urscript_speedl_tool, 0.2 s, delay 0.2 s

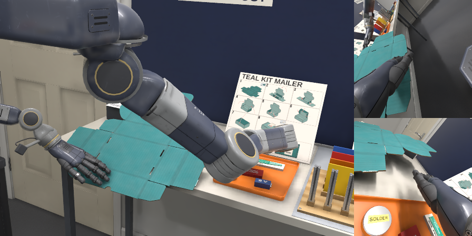R 199 529 1090, -20 93 32, -50 -38 78, 28, tips 56 104 75, 26 141 100, 4 153 102, -18 144 98, -40 121 88. L -290 594 1033, 13 98 15, -95 8 29, 28, tips 55 -104 74, 26 -140 101, 5 -154 101, -20 -149 91, -40 -123 85. Base. Camera 1344, 2 33 94, 100 -5 0

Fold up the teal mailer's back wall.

speedl(in_tool([0.006, 0.003, 0.070, 0.00, 0.00, 0.00]), a=5) # right
rq_move(179) # right
set_thumb([0.000, 0.000, 0.000]) # right
set_index([0.000, 0.000, 0.000]) # right
set_middle([0.000, 0.000, 0.000]) # right
set_ring([0.000, 0.000, 0.000]) # right
set_little([0.000, 0.000, 0.000]) # right
speedl(in_tool([0.000, 0.000, 0.000, 0.00, 0.00, 0.00]), a=5) # left
rq_move(182) # left
set_thumb([0.000, 0.000, 0.000]) # left
set_index([-0.002, -0.001, -0.002]) # left
set_middle([-0.001, -0.001, 0.006]) # left
set_ring([0.004, 0.010, 0.016]) # left
set_little([0.000, 0.000, 0.000]) # left
set_base([0.000, 0.000, 0.00])
